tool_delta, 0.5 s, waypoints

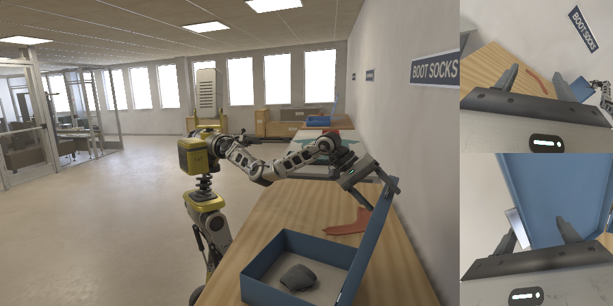R 401 329 703, 58 69 -42, -56 72 41, 77. L 172 380 1818, 90 0 -44, -38 -50 -78, 70. Base. Camera 1513, -1 24 97, 100 6 0

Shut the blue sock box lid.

R503532450498500501474 L500500502500500501500 B500500500
